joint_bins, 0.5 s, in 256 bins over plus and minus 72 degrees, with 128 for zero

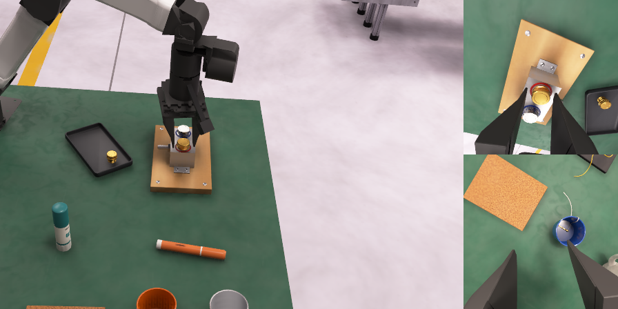R joints -22 -15 128 52 72 108, 347 -316 107, 34 19 -92, 77 -62 16, 75. L joints 2 34 71 77 94 112, 490 257 71, -2 8 -100, -94 -34 0, 39. Camera 613 -622 776, -2 77 -63, 99 12 11

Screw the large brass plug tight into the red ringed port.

128 128 128 128 128 128 255 128 128 128 128 128 129 82
